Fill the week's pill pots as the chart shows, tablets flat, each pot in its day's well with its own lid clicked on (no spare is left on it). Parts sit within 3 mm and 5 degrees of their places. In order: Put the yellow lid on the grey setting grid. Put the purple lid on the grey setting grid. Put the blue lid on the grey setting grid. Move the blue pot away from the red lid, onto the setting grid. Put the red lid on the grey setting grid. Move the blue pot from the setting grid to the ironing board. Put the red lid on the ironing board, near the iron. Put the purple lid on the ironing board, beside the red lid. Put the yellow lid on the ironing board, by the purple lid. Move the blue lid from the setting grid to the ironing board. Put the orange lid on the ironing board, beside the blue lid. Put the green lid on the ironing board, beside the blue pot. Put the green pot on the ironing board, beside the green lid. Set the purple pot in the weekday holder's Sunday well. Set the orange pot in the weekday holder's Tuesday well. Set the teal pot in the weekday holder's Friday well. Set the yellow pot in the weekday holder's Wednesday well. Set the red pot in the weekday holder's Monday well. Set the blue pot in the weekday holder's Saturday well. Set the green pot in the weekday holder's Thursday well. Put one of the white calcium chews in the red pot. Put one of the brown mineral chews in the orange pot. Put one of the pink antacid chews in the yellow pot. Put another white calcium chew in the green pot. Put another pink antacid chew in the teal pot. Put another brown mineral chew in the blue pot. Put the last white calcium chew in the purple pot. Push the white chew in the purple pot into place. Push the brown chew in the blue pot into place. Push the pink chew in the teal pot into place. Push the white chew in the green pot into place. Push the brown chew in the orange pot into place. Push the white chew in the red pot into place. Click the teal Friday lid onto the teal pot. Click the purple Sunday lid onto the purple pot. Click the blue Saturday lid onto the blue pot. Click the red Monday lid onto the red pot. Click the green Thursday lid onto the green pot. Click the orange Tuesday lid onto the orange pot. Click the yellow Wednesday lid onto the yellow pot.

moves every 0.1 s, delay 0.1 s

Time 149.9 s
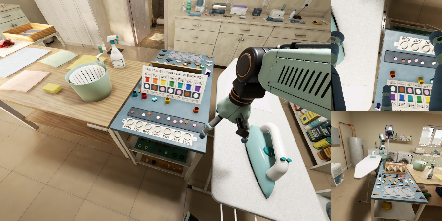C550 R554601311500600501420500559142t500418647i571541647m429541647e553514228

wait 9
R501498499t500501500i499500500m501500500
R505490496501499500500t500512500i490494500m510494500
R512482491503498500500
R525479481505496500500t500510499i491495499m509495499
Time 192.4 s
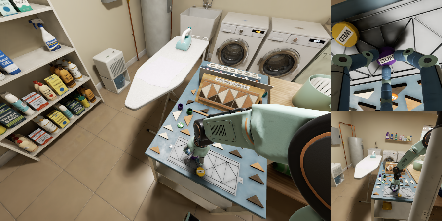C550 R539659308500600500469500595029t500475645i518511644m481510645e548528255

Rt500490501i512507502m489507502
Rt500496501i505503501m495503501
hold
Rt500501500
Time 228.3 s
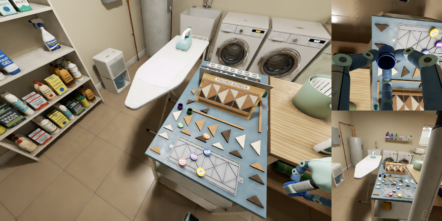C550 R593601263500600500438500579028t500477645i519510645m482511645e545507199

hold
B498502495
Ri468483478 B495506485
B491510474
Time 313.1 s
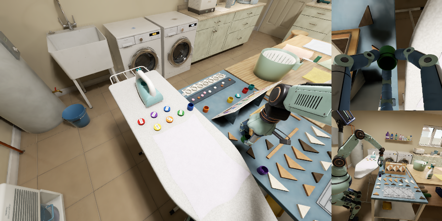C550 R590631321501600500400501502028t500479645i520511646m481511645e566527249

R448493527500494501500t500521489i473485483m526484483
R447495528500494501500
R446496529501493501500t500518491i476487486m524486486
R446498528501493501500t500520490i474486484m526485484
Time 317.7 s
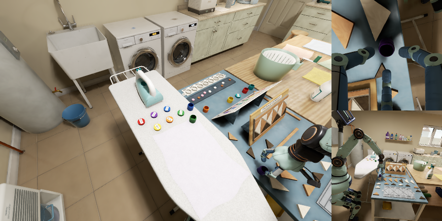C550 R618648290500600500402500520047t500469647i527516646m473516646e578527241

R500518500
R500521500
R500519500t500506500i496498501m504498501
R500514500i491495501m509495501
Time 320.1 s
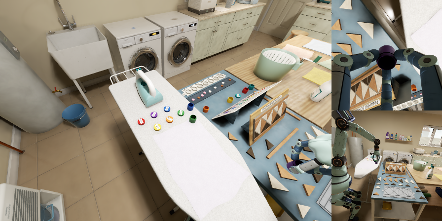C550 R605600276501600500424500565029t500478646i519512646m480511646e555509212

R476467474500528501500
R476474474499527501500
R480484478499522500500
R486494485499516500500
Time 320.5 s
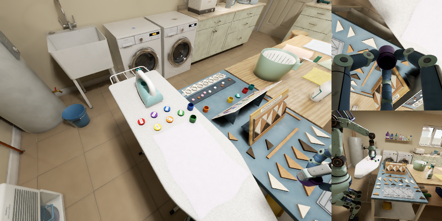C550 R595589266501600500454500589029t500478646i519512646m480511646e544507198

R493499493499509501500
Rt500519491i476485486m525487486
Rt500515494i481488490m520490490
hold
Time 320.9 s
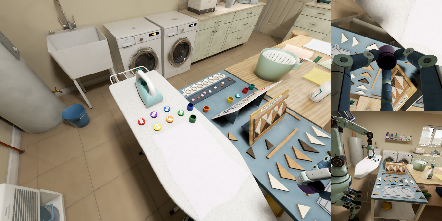C550 R593589264500600500461500592029t500477646i519512646m480511646e543507196

hold
Rt500515493i481488490m520491490 B496502507
B488507519
Ri482489490 B479513532
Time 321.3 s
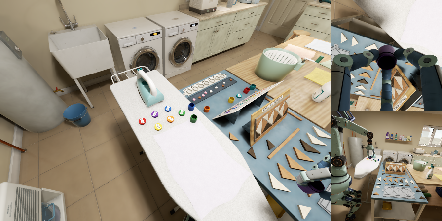C551 R593589264500600499461501592030t500477646i520512646m480511646e542507196

R497499498 B472518544
B465521554
B461524562
B456526569
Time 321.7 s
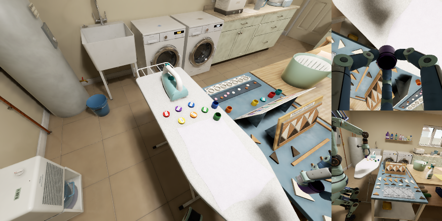C550 R593589264500600499461501592030t500477646i520512646m480512646e543507196

B454527572
R500500499501500500500 B452527575
B454527573
B455526570
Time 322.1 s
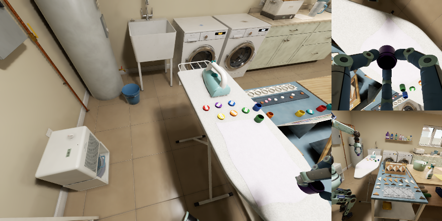C550 R594589264500600500461500592030t500477646i520512646m480512646e543507196

B460523562
R501500500 B465521555
B472517545
B479513534
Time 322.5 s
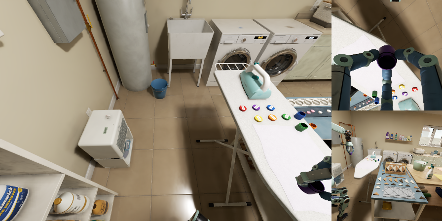C550 R594589264500600500461500592030t500477646i520512646m480512646e543507196

B487508521
B496504509
B504504505
B512508510
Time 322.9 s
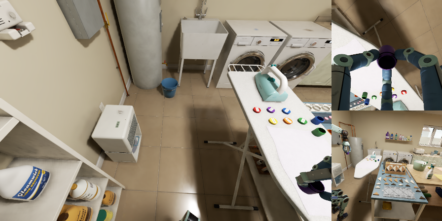C550 R594589264500600500461500592030t500477646i520512646m480512646e543507197

B519515519
B526522527
B532528533
B537532537
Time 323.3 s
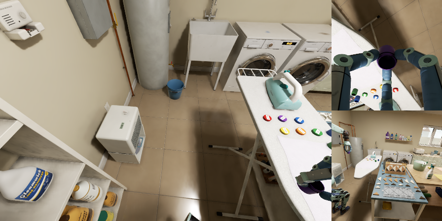C550 R594589264500600500461500592030t500477646i520512646m480512646e543507197

B539534540
B542536543
B542536544
B541535542
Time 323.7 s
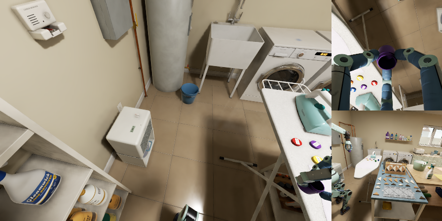C550 R594589263500600500461500592030t500477646i520512646m480512646e543507196

B538533540
B534529535
B528523529
B522518523
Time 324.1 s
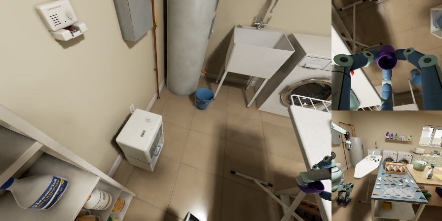C550 R594589263500600500461500592030t500477646i520512646m480512646e543507196

Ri481488489 B514512515
B507506507
B503502502
B505501500
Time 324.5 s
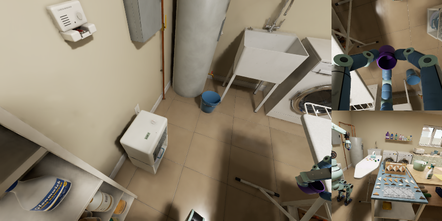C550 R594589264500600500461500592030t500477646i520512646m480512646e543507196

B510502499
B516504500
B522506500
B527507500
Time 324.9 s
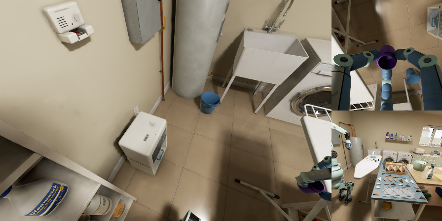C550 R594589264500600500461500592030t500477646i520512646m480512646e543507196

B531509500
B536510500
B540511500
B543511500
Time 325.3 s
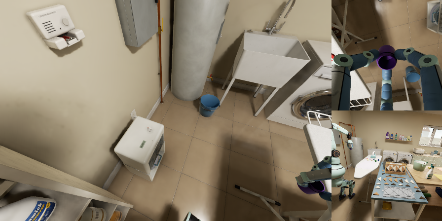C550 R594589264500600500461500592030t500477646i520512646m480512646e543507196

B547512500
B550513500
B555515500
B559516500
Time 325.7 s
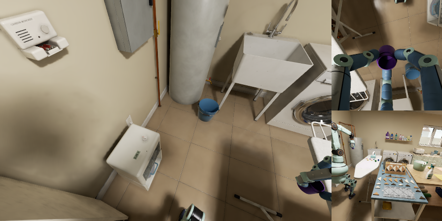C550 R594589264500600500461500592030t500477646i520512646m480512646e543507197

Ri480489490 B561516500
B563517501
B566518501
B566517500
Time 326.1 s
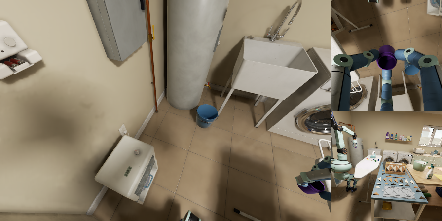C550 R594589264500600500461500592030t500477646i520512646m480512646e543507196

B568518500
B569518500
B570518500
B572519500
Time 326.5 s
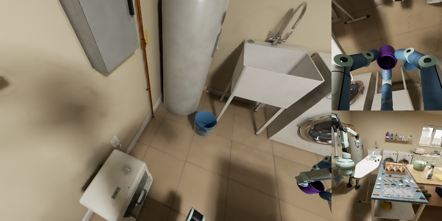C550 R594589264500600500461500592030t500477646i520512646m480512646e543507197

B571519500
B571519500
B569518500
B569518500
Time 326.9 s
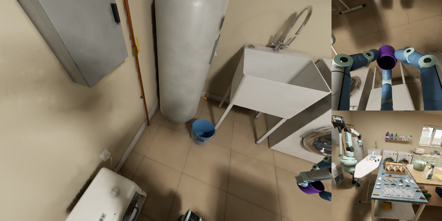C550 R594589264500600500461500592030t500477646i520512646m480512646e543507196

B567518500
B566518500
B563517500
B559516500
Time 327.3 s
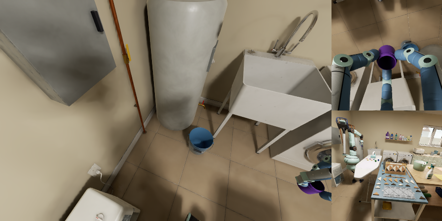C550 R594589263500600500461500592030t500477646i520512646m480512646e543507196

B557515500
B554514500
B551513500
B548513500
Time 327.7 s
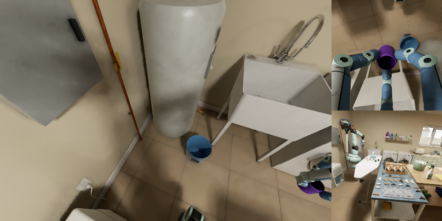C550 R594589264500600500461500592030t500477646i520512646m480512646e543507196

B543512500
B540511500
B534509500
B529508501
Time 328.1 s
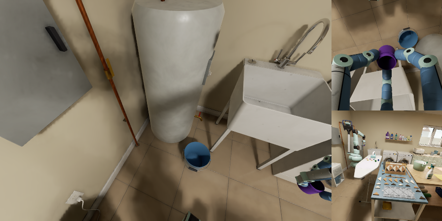C551 R594589263500600500461500592030t500477646i520512646m480512646e543507196

B526507501
B521505500
B516504499
B511503500
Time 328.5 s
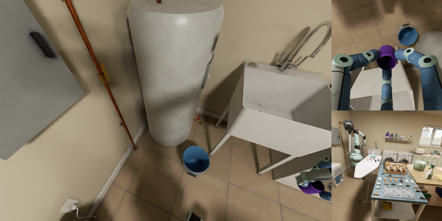C550 R594589263500600500461500592030t500477646i520512646m480512646e543507196

B505502500
Ri481488489m520492490 B503500498
B507500492
B516500482
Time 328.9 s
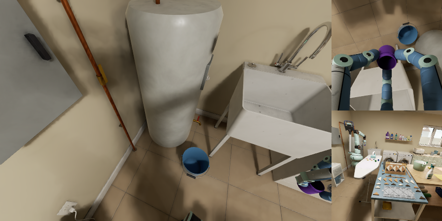C550 R594589264500600500461500592030t500477646i520512646m481512646e543507197

B524499473
B532498464
B539498455
B546498448
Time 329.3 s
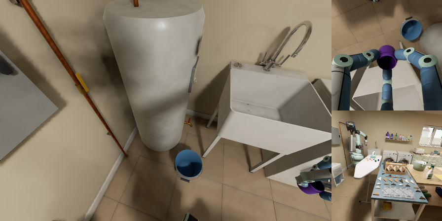C550 R594589264500600500461500592030t500477646i520512646m481512646e543507197

B552497441
B556496435
B560496430
B564495426
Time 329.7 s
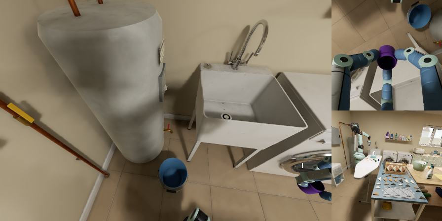C550 R594589264500600500461500592030t500477646i520512646m481512646e543507196

B568495422
R502501502499500500500 B568495421
B570494419
Ri479488489m520490490 B569494420
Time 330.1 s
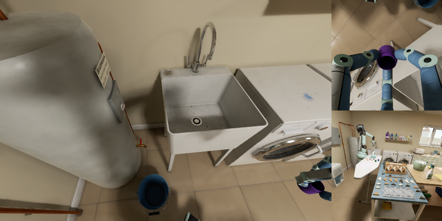C550 R594589264500600500461500592030t500477646i520512646m481512646e543507196

B567495423
B565495425
B563495428
B558496433
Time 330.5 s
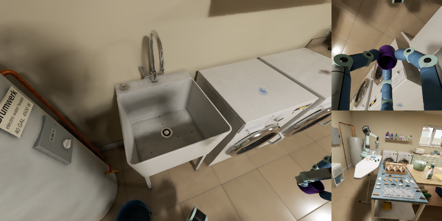C550 R594589263500600500461500592030t500477646i520512646m481512646e543507196

B553496438
B548497444
B541498453
B535499460
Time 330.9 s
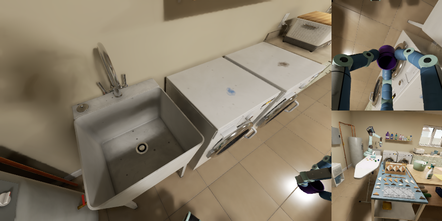C550 R594589264500600500461500592030t500477646i520512646m481512646e543507196

B527499468
B519500478
B511500487
B504500495
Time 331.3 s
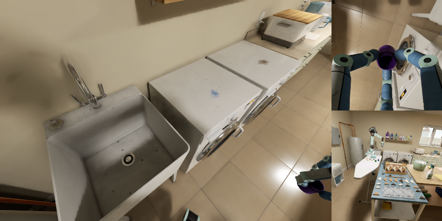C550 R594589264500600499461500592030t500477646i520512646m481512646e543507196

B504500495
B510499488
B518499479
B525499472
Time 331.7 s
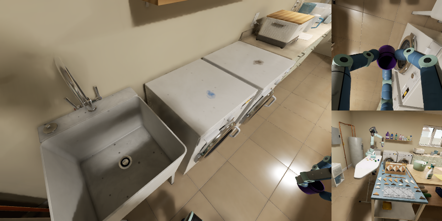C550 R594589264500600500461500592030t500477646i520512646m481512646e543507197

B532498464
B537497457
B543496450
B548496444
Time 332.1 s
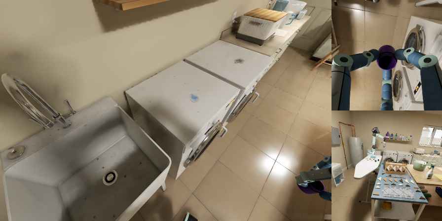C550 R594589264500600500461500592030t500477646i520512646m481512646e543507197

B553495439
B557494434
B561493429
B563493427
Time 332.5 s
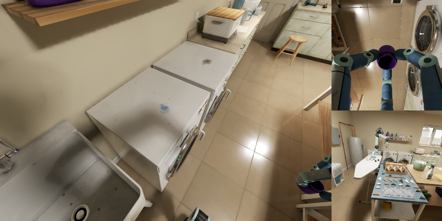C550 R594589263500600500461500592030t500477646i520512646m481512646e543507196

B567493422
B568492420
B569492419
B569492419
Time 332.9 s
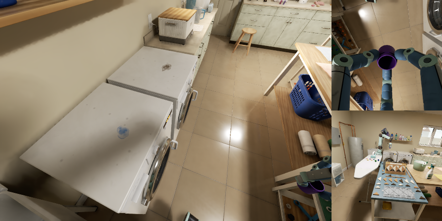C550 R594589263500600500461500592030t500477646i520512646m481512646e543507196

B569492418
B570492418
B568492421
B565492424
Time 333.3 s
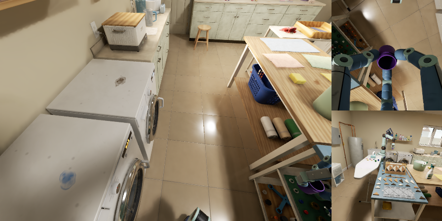C551 R594589263500600500461500592030t500477646i520512646m481512646e543507196

B562493428
B559494432
B556495435
B552495439
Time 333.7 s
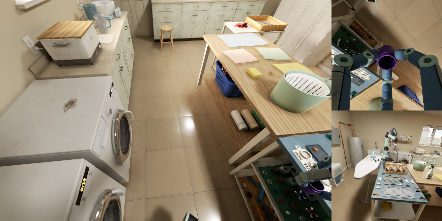C550 R594589264500600500461500592030t500477646i520512646m481512646e543507196

B547495445
B540496452
B535497459
B530498465
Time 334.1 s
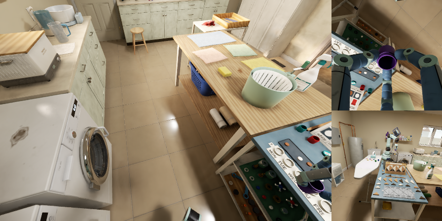C550 R594589264500600500461500592030t500477646i520512646m481512646e543507196

B524499472
B517499480
B510500488
hold
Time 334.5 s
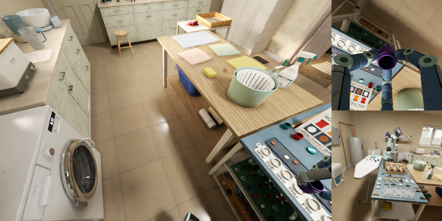C550 R594589264500600500461500592030t500477646i520512646m481512646e543507196

hold
hold
hold
hold
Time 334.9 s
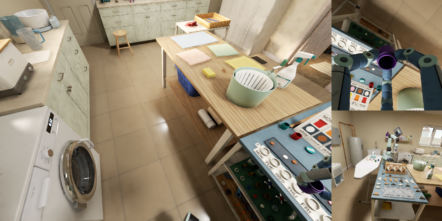C550 R594589264500600500461500592030t500477646i520512646m481512646e543507196

B501500499
B504498491
B510495478
B518491464
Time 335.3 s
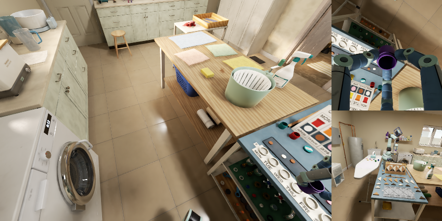C550 R594589264500600500461500592030t500477646i520512646m481512646e544507197

B525487451
B529484440
B532483433
B533482431
